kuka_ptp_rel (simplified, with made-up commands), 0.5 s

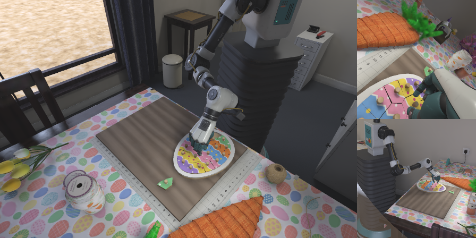R joints -7 33 104 -1 -75 63, 391 -467 82, 1 -1 -100, 61 -80 2, 12, tips 15 28 124, 15 65 126, 7 44 74, -10 40 66, -21 39 60. Torso joints 395. Base. Camera 863 -705 723, -71 21 -67, 27 96 0

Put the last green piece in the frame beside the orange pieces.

PTP_REL {A1 10.15, A2 13.18, A3 -23.02, A4 30.14, A5 21.66, A6 -34.52}
GRIP(11.5)
